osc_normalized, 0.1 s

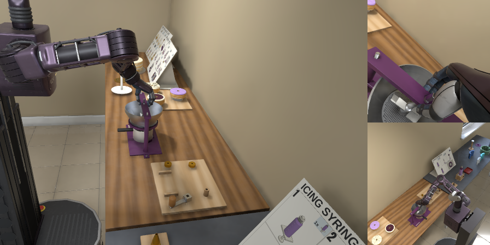R 466 59 187, -1 0 -100, 100 4 -1, 23, tips 12 21 105, 18 56 105, 3 57 104, -11 57 103, -23 53 92. Base. Camera 364 -1036 707, 22 85 -48, 97 -20 10

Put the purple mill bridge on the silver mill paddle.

[0.002, -0.001, 0.000, 0.000, 0.000, 0.000, 0.55, -0.003, -0.085, 0.021, 0.006, 0.054, 0.025, -0.001, 0.022, 0.014, -0.001, 0.012, 0.009, 0.000, 0.000, 0.000, 0.000, 0.000, 0.000]
